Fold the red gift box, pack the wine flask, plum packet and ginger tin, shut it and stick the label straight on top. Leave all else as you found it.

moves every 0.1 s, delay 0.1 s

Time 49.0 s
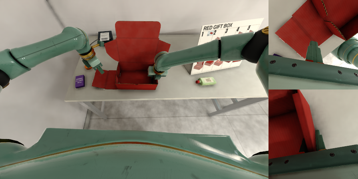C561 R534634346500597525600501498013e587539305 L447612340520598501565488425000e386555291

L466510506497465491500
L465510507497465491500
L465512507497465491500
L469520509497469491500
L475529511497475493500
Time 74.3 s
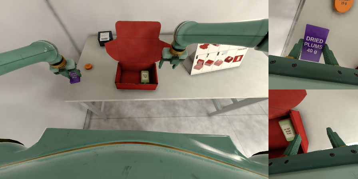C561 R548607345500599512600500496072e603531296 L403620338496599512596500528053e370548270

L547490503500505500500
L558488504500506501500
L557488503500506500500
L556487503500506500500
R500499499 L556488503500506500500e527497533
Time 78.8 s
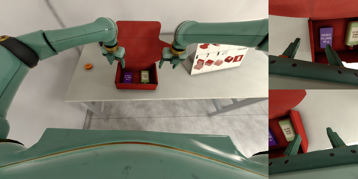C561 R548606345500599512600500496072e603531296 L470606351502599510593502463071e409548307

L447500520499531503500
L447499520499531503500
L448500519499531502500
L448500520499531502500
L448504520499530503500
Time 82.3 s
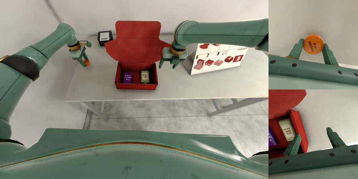C561 R548606345500599512600500496072e603531296 L409626372499600501497501400052e402559301

L500492499
hold
hold
L518489489
L536479477e480494489
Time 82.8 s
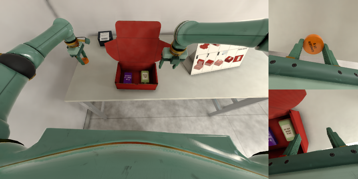C561 R548606345500599512600500496072e603531296 L409620372500600500497500400052e401557300

L543475470
L543475470
L544476472
L544476472
L545475472
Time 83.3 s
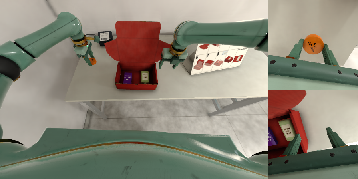C561 R548607345500599512600500496072e603531296 L429609359499600501497501400052e393554296

L546477472
L548481475
L551486478
L554494483
L555501487
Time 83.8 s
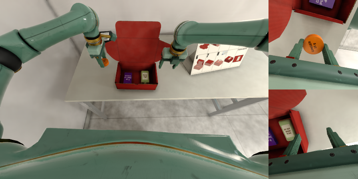C561 R548606345501599512600500496072e603531296 L457598346499600501497501400052e398548301

L555508493
L554513497
L554516499
L554518500
L554518500
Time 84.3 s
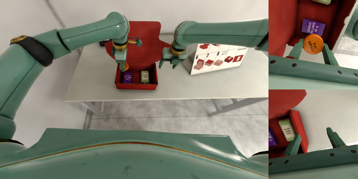C561 R548606345501599512600500496072e603531296 L486604343499600500497500400052e419550310

L551516500
L532510500
hold
L500500500
hold
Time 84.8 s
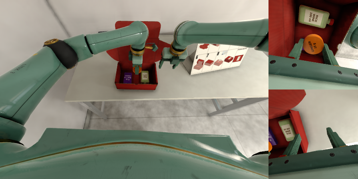C561 R548606345500599512600500496072e603531296 L502610344500600501497501400052e438553312

L500503500
L500518500
L500534500
L500543500
L500541501
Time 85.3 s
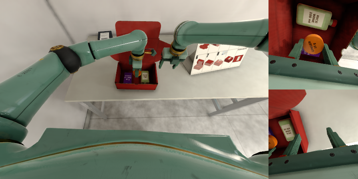C561 R548606345500599512600500496072e603531296 L502619344499600500497500400052e439558310

L500531501
L499520500
L499515499
L500513499
L500508500
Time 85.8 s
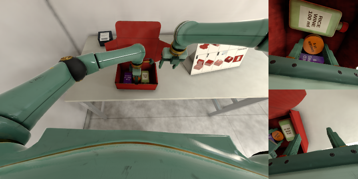C561 R548606345500599512600500496072e603531296 L502633344500600501497501400052e441566307

L500503500
hold
hold
L500500499500500500518
hold
hold
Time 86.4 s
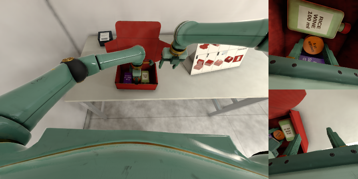C561 R548606345500599512600500496072e603531296 L502635344500600501497501400061e441568307

L500499500
L500488500
L500468500
L500453499
L500449499
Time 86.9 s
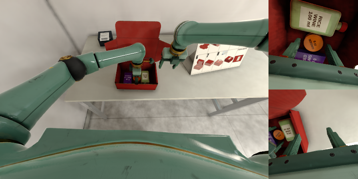C561 R548606345500599512600500496072e603531296 L502629344500600501497501400070e440565308

L500453499
L500459499
L500472499
L500486499
hold
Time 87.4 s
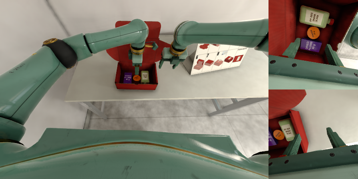C561 R548606345500599512600500496072e603531296 L502607344500600501497501400070e437552312

hold
hold
R504494503504485505478 L507486495499487495460
R508488507507471509500 L514472490500474491460
R511486507509465511500 L518465488500468489460
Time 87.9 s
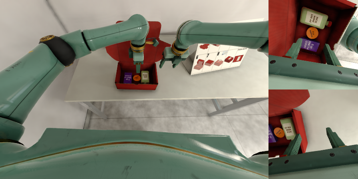C561 R550605346494599515599504511055e605532294 L504603343504600501509500400046e437551312

R509486507509465511500 L518465489500468488469
R509486507509465511500 L517465493499468488500
R509486506509465512500 L517465498499468488500
R510486505509465512500 L518465504500468488500e500484501
R510486505509465511500 L517465510500468488500
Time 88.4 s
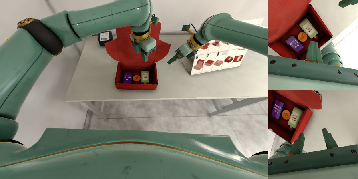C561 R554598350463591516571517569050e617539284 L514584340522597509563493423000e433540313

R509486504509465511500 L516465516500469488500
R509486505509465511500 L515465522500469488500
R507488513508467510500 L515465527500468488500
R505491524507472509500 L515465531500468488500
R499496535504483505500 L514466534500472489500
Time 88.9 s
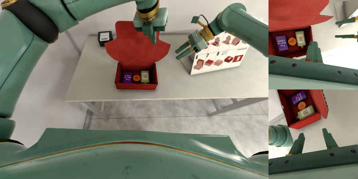C561 R559591355440580498514513598050e615545286 L522566351532591526592476470000e436531314

R493501539502493502500e450504536 L513468535501477491500
R484502526e462507524 L512473535501485495500
R478502510 L511479536501494498500
R476500502 L508492537501499499500
R477500501 L504507536
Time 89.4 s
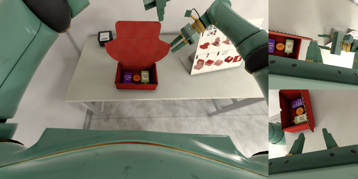C561 R553591368438578493503511599050e596547300 L529552370533588535594466497000e451522311

R484500500 L500522524
R494499500 L499529510
L499520502
L500507499
L500501499
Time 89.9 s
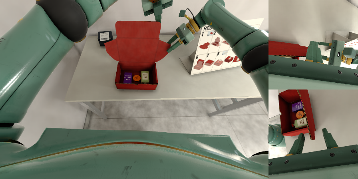C561 R547591368438578493503511599050e594548300 L529562378533587536594466497000e459527310

hold
R500500499500500500460
R500500499500500500460
R500499499500500500462
R500499500
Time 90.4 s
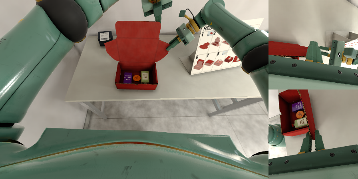C561 R547591368438578493503511599003e594548300 L529562378533587536594466497000e459528311

L499499497
R499500498 L499497486
R498501496501500500500 L498496473501499500500
R498501496 L498498466
R498501497500501500500 L497503465501500500500
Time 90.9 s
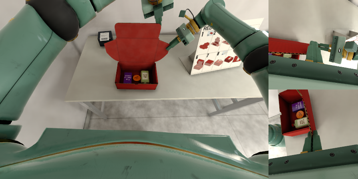C561 R547591367438578495503509600002e595548300 L529561371533587537594466497000e453528312

L498510467
L499517471501500500500
L499524476503499500500
L499529482506497500500
L499532490509496501500
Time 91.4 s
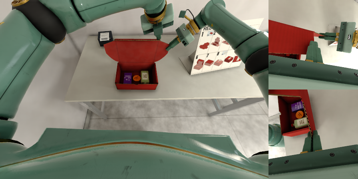C561 R547591367438578496502507600002e597549299 L528569357533584543594465497000e442531313

L500533497512495500500
L500533505513495500500e501517500
L501531512514494500500
L501527519515494500500
L501522521515495499500
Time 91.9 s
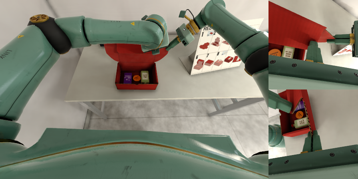C561 R547591367438578496504509600002e597549299 L528583358528573562594466497000e441539314

L501513515509497500500
L500503505501499500500
L499487491491503501500
L499471482482507501500
L499455486478508501500
